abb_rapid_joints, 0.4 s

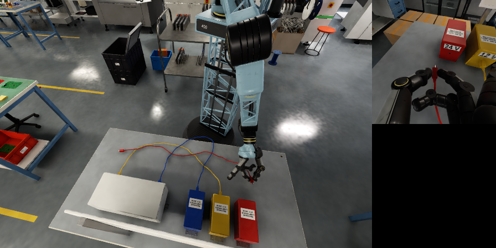R joints -33 89 18 103 5 -64 69, 510 518 898, 59 53 -61, 67 -75 0, 9, tips 0 -15 177, 30 127 155, 0 17 179, -30 -25 119. Torso joints 900. Base. Camera 947 441 1712, -48 -40 -78, -62 78 -2
MoveAbsJ [-33.4,89.2,17.7,103.0,5.0,-63.9,69.0], vmax, fine, tool0;
g_MoveTo 9.1;
Set_thumb [0.0,-15.0,176.9];
Set_index [30.3,126.9,155.0];
Set_middle [0.0,17.4,178.5];
Set_ring [-30.3,-25.3,118.8];
Set_torso [900.1];
Set_base [0.0,0.0,0.0];

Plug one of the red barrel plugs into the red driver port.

MoveAbsJ [-33.0,91.2,21.0,95.9,21.0,-61.3,67.0], vmax, fine, tool0;
g_MoveTo 0.0;
Set_thumb [0.0,-8.7,174.8];
Set_index [30.3,127.5,154.3];
Set_middle [0.0,8.1,175.2];
Set_ring [-30.3,-25.0,118.5];
Set_torso [900.9];
Set_base [0.2,0.0,0.0];
